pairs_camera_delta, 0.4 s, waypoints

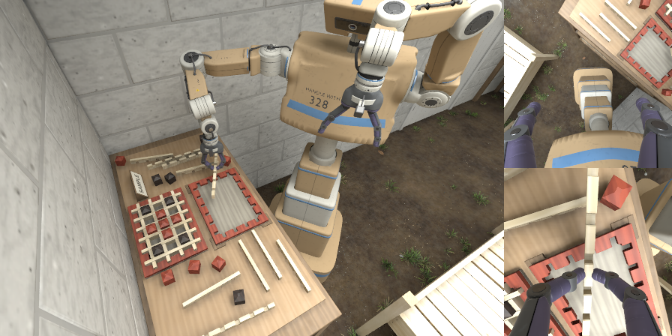R -162 -3 1117, 0 69 72, 100 -3 3, 6, tips 0 -11 145, 0 12 146. L 265 -89 704, -1 68 73, -93 -27 24, 126, tips 0 75 146, 0 -74 147. Base. Camera 1718, 1 -69 -73

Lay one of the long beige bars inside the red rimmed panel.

R: position x=+60 y=+73 z=-54 rotation rx=+0.1 ry=-13.6 rz=-15.0 grip=-6 thumb thumb_x=+0 thumb_y=+17 thumb_z=-9 index index_x=+0 index_y=-27 index_z=-15 | L: position x=+0 y=+0 z=+0 rotation rx=+0.0 ry=-0.1 rz=+0.1 | base forward=+0 left=+0 turn_left=+0.0
